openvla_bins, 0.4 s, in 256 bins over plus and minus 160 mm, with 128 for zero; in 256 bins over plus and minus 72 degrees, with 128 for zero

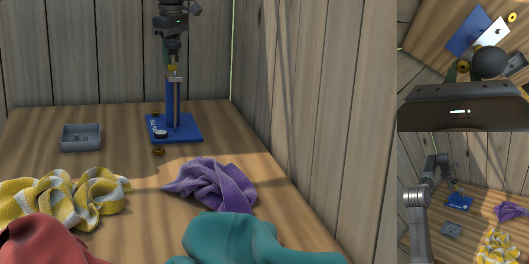R -76 -204 1556, -2 93 37, -53 30 -79, 27. Base. Camera 575, 2 -93 -37

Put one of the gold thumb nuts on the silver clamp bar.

128 123 126 128 128 128 52 128 128 128
